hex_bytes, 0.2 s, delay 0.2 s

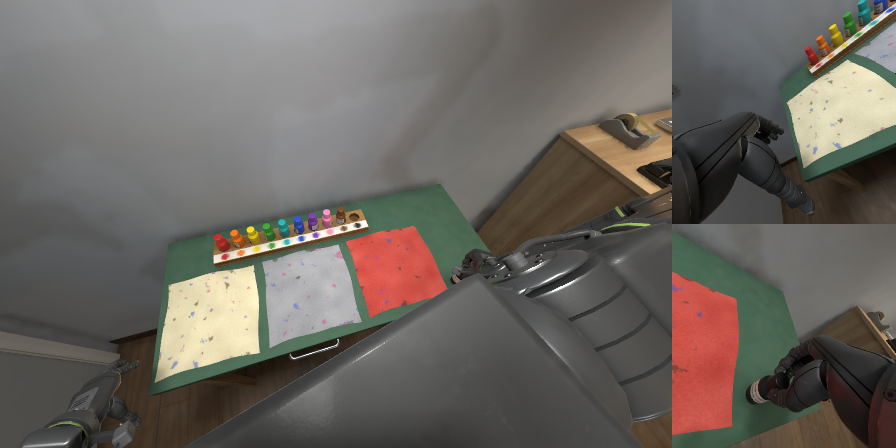R 360 626 281, 0 100 0, 40 0 92, 17, tips 13 24 105, 20 54 105, 5 52 105, -8 34 50, -18 33 46. L -383 562 5, 0 100 0, 47 0 -88, 81, tips 13 10 103, 18 -89 104, 3 -90 105, -11 -90 102, -24 -88 86. Base. Head -28 55. Camera 1500, 0 82 57, 100 0 0

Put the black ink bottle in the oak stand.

85F81568C8028007F2F94800800800800800800800800800800800800800800800800800800800800800000800800800800800800800800800800800800800800800800800800800800
